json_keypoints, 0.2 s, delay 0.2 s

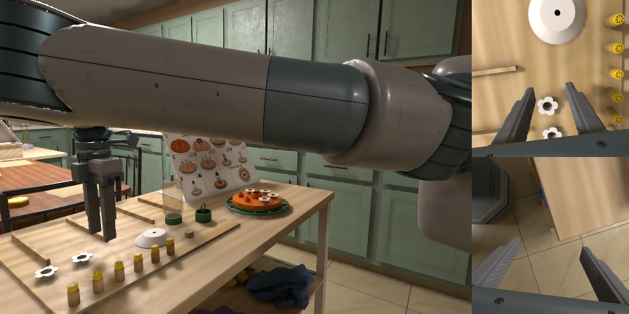R 585 -335 1008, 3 23 -97, 99 -11 0, 97. L 568 542 888, 0 -1 -100, -94 -35 0, 49. Base. Camera -90 626 1154, 82 -55 -17, -56 -83 0
{"right": {"points": [582.2, -362.0, 1125.1, 527.3, -328.3, 1008.2, 643.4, -340.8, 1008.5]}, "left": {"points": [568.1, 543.3, 1008.0, 535.7, 530.0, 888.1, 600.4, 554.5, 887.9]}, "base": [0.0, 0.0, 0.000]}

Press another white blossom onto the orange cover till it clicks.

{"right": {"points": [582.4, -362.2, 1124.9, 527.5, -328.6, 1008.0, 643.5, -341.0, 1008.2]}, "left": {"points": [564.7, 587.0, 994.2, 532.6, 575.7, 874.1, 597.8, 598.8, 874.4]}}
